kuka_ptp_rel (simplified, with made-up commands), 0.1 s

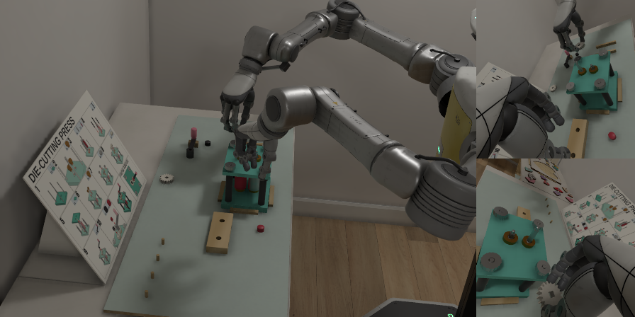R joints 88 60 -74 107 96 -52 8, 665 -97 157, -1 0 -100, 52 86 0, 28, tips 15 29 134, 26 73 135, 7 72 135, -11 47 60. L joints 89 83 -69 119 106 -56 7, 597 237 231, 0 0 -100, -63 78 0, 30, tips 15 -28 134, 26 -73 135, 7 -74 135, -11 -44 71. Torso joints 587. Base. Camera 562 1414 958, 6 -86 -51, -99 -10 5

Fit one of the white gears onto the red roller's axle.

R: PTP_REL {A1 1.69, A2 -1.70, A3 -0.45, A4 0.78, A5 -2.87, A6 -0.94, A7 6.57}
R: GRIP(13.4)
